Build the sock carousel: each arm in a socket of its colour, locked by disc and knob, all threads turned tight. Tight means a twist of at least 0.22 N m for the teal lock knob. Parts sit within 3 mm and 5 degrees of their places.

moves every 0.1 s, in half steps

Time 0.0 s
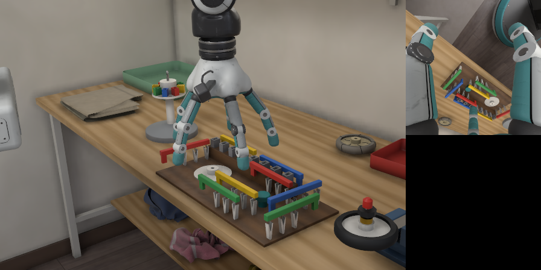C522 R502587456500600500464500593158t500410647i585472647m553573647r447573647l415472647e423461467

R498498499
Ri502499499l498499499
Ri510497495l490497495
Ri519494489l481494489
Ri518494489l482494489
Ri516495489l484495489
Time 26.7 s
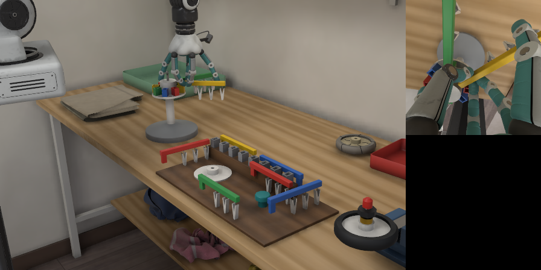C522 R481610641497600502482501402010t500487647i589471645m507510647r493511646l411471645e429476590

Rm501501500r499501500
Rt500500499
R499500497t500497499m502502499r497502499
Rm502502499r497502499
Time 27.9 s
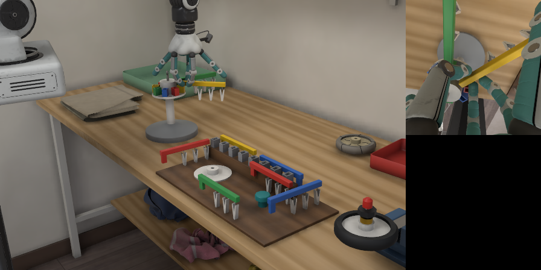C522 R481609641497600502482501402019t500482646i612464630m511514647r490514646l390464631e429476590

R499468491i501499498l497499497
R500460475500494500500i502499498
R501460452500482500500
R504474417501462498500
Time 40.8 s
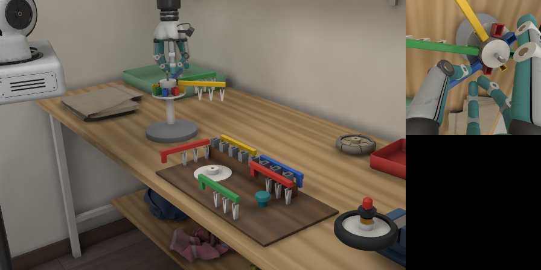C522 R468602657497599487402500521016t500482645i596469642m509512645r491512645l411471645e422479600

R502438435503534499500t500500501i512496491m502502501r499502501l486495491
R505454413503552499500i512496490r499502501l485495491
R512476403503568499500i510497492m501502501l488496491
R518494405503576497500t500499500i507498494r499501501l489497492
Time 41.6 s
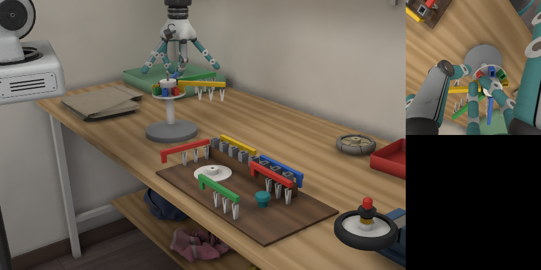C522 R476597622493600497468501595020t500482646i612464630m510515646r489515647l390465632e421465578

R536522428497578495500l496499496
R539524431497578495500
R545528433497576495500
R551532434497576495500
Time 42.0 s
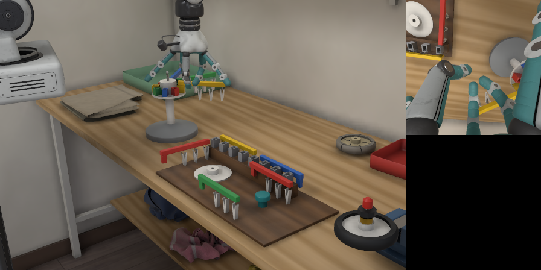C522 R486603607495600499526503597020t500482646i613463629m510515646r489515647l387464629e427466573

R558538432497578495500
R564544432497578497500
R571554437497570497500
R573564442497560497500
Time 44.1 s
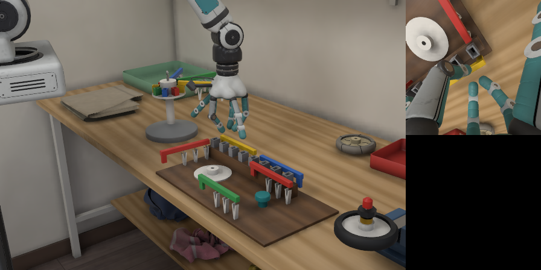C522 R509630588497600498583503556020t500482646i613463629m510515646r489515647l387464629e451487570

R499524497
R498524499499500502500
R500520500
R502514501
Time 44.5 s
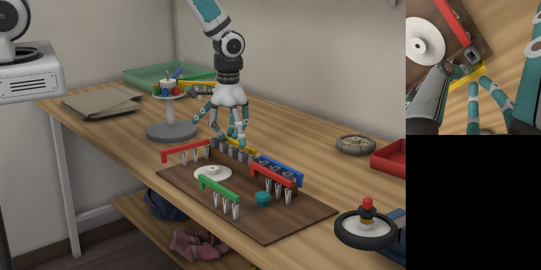C522 R510635588496600498583504556020t500482646i613463629m510515646r489515647l387464629e454491571

R502506501
hold
hold
hold
Rt500503500m499498500r502497500
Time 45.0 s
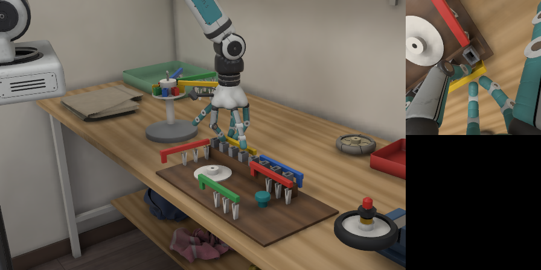C522 R510636589496600498583504556020t500482646i613463629m510515646r489515647l387464629e455491571

R499500497t500505500m498496500r503496500
Rr503496500
Rt500505500m497496500r503495500
Rt500500499m497496500r503495500
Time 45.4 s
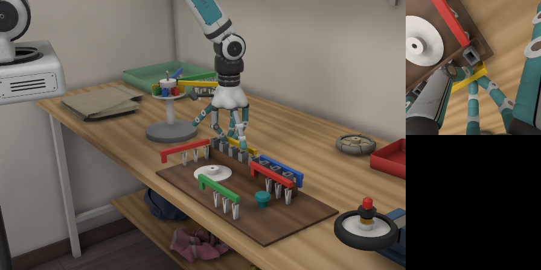C522 R510636589496600498583504556012t500486647i613463629m508512647r492511648l387464629e455492571

Rt500501499m499499499r501498499
Rt500510494i497501502m495493495r505493494l503501503
Rt500520488i494502505m492488490r509487489l505501505
Rt500525483i494502505m489484487r512483485l506502505
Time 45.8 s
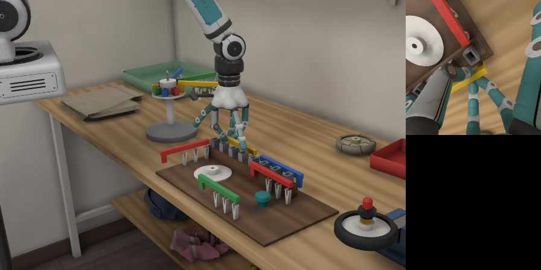C522 R510636589496600498583504556008t500487646i609464632m507510645r493510646l390464631e455492571

Rt500523484i494502505r512483486l506502505
Ri494502505r511483487l506502505
R499500497i494502505l506502505
Rt500522485i494502504m491484488l506502504
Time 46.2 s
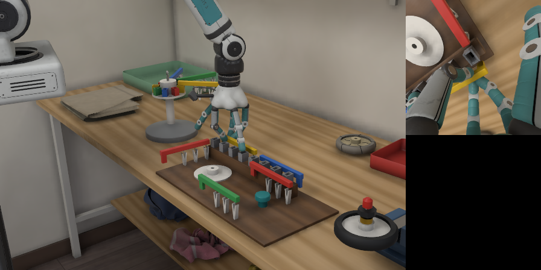C522 R510637589496600498583504556007t500488646i602466638m506510645r494509646l397467637e455492571

R499500497i494502504l506502504
R498500499i494503504l505501503
R498502499i494503504r510483487l507502504
R500496500i493502504
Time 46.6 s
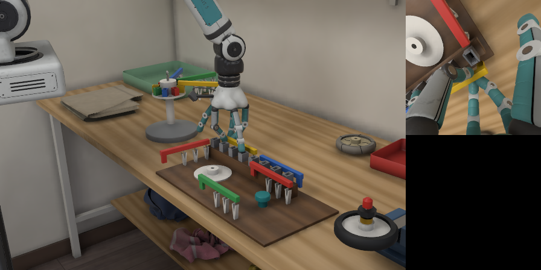C522 R510637589496600498583504556007t500488646i596469642m506509645r494509646l400468639e455492571

R501484498
R507476504503500499500l507502504
R517474512i498501501l506502503
R528484517
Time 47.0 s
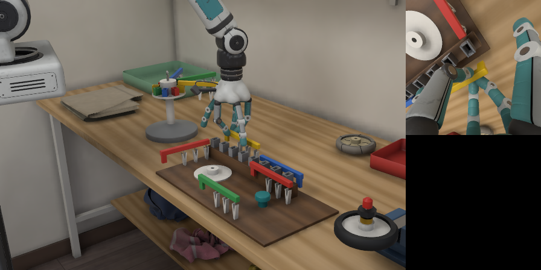C522 R513632591497600499583503556007t500487646i591470644m506509645r494509646l408470644e454490571

R533504521503500499500
R528518517i498501501m492484489r509482487l502501501
R514524509
R502518501
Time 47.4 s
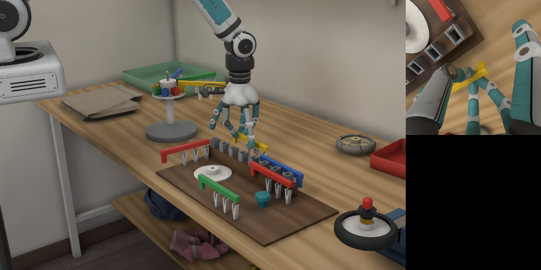C522 R518637594497600499583503556007t500487646i590471645m506509645r494509646l411471645e457496573

hold
hold
hold
hold
R500502500496500499500
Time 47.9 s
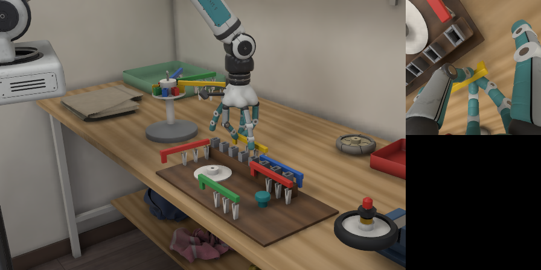C522 R518637594497600500583502556007t500487646i589471645m506509645r494509646l411471645e457496573

R502506501494498498500
R500506500
R499504497498500499500
hold
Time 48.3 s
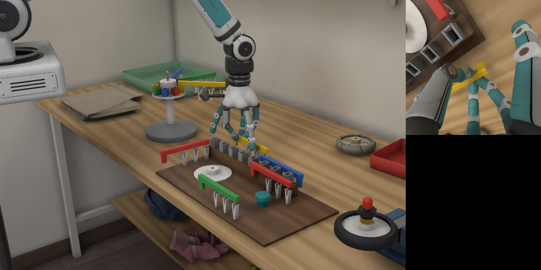C522 R518639594498600497582503557007t500487646i589471645m506509645r494509646l411471645e457498574

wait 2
Rt500512493m496491495r504490494
Rt500501500m500499500r500499500
Rt500499500m500501500r500501500
Rm500501500r500501500
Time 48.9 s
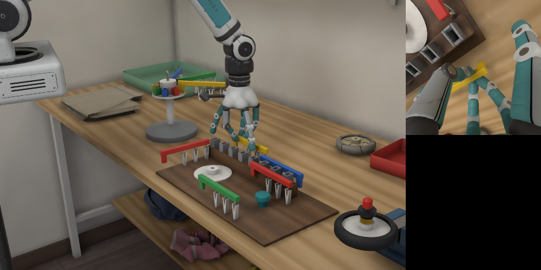C522 R518639594498600496582504557010t500486647i589471645m507511646r493510647l411471645e457498574

Rt500500499m501501499r500500499
Rt500500499r499500499
R498500499t500498499m502501499r498502499
Rm501501500
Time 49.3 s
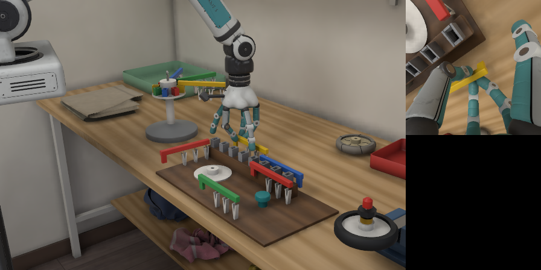C522 R518639594498600496582504557013t500484646i589471645m508512645r492511646l411471645e457498574

R499498497
Ri508497496m501501501r499502501l492497496
Rt500499501i513496492m501502501r499502501l485495491
Ri517494489m502502501l485495491
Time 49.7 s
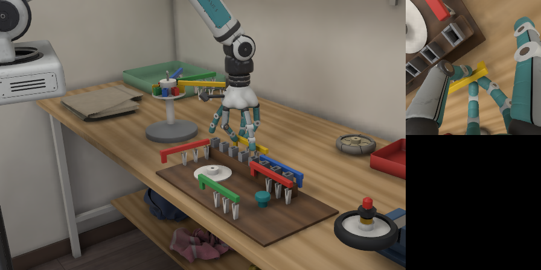C522 R518639594498600496582504557017t500483646i595469642m509513646r491514646l405469642e457498574

Ri515495489l487496491
Ri511496491r499501500l489496492
Ri507498494l492497493
R499492497
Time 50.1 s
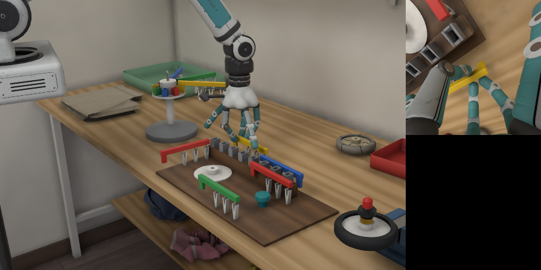C522 R518639594498600496582504557020t500482646i610464631m510514646r490515646l389464631e457498574

R499478497
R499470497501510498500l497499497
R499474497499526497500i501500499
R501478498498546499500
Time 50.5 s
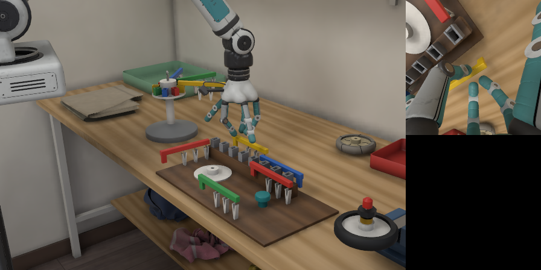C522 R518634594499600496587503549020t500482646i612464630m510514646r489515646l389464631e455494574

R499478497496564499500
R499478497494576498500
R499480497494580498500
R501482498496580499500
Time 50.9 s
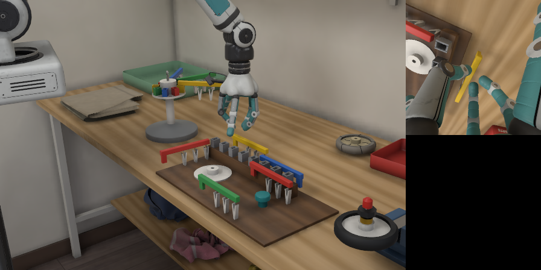C522 R518630594497600493600503497020t500482646i613464629m510514646r489515646l389464631e454492574

R501482496496582501500
R499482496495582503500
R499484496495582503500
R499484496495582503500
